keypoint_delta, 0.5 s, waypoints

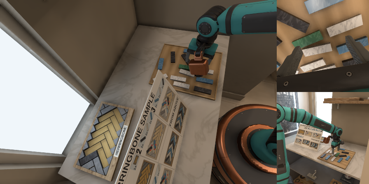R 218 574 456, -1 100 0, 86 1 -50, 88. Base. Camera 649, -13 88 47, 99 14 0

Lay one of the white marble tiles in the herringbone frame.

R552530487496501482512498514 B500500500
